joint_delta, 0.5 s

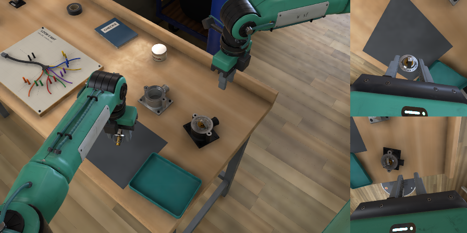R joints 93 43 -92 110 -88 89 -122, 544 -173 182, 0 1 -100, 17 -99 -1, 26. L joints 86 27 -99 83 87 -79 6, 658 124 74, 1 1 -100, -78 -63 -1, 43. Torso joints 670. Camera 212 307 823, 43 -38 -82, -66 -75 0

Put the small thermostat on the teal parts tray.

R505499503499506505499500 L513557480724473501670491 T494
